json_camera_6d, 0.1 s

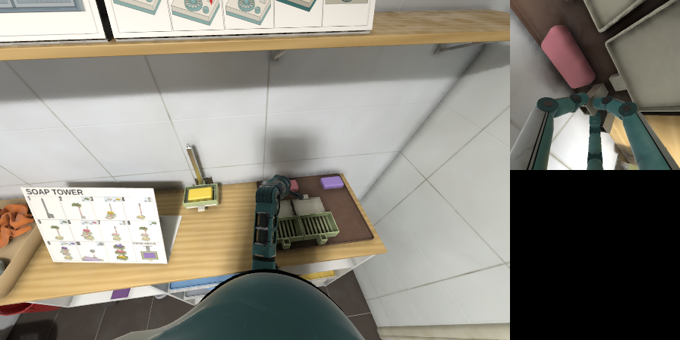R 83 87 822, -6 18 98, -81 57 -16, 15, tips 0 -21 152, 5 3 151, -18 11 152. Base. Head 10 49. Camera 1533, 0 -66 -75
{"arm": {"position": [0.083, 0.087, 0.822], "rotation": [0.584, 0.805, -0.110, -0.810, 0.566, -0.156], "gripper": 0.015, "thumb": [0.000, -0.021, 0.152], "index": [0.005, 0.003, 0.151], "middle": [-0.018, 0.011, 0.152]}, "base": [0.000, 0.000, 0.000], "head": [0.171, 0.850]}

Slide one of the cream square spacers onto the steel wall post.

{"arm": {"position": [0.083, 0.085, 0.821], "rotation": [0.584, 0.805, -0.109, -0.810, 0.566, -0.156], "gripper": 0.000, "thumb": [0.000, -0.010, 0.147], "index": [-0.006, -0.004, 0.144], "middle": [-0.005, 0.003, 0.146]}, "base": [0.000, 0.000, 0.000], "head": [0.171, 0.850]}
